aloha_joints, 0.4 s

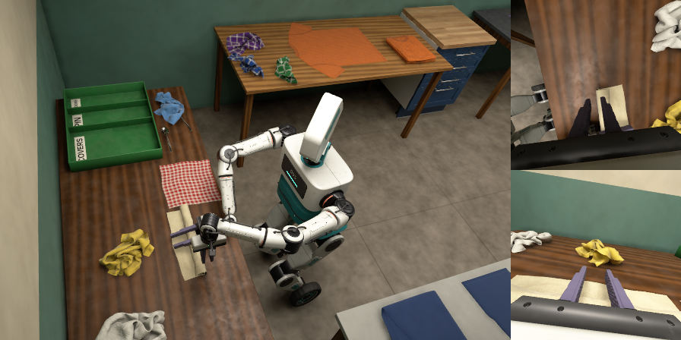R joints 87 2 -124 80 10 -77 -57, 683 -23 35, 97 -9 -21, -10 -100 0, 45. L joints 103 16 -97 51 102 -95 -61, 603 156 122, 0 0 -100, 100 -9 0, 23. Torso joints 263. Base. Camera 945 895 1606, -37 -56 -74, -89 43 12
[1.792, 0.284, -1.696, 0.888, 1.776, -1.658, -1.064, 0.18, 1.518, 0.038, -2.172, 1.392, 0.170, -1.350, -0.995, 0.35, 0.263, 0.000, 0.000, 0.000]

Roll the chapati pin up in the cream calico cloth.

[1.791, 0.283, -1.696, 0.886, 1.776, -1.658, -1.066, 0.18, 1.502, 0.027, -2.171, 1.307, 0.161, -1.283, -1.005, 0.35, 0.263, 0.000, 0.000, 0.000]
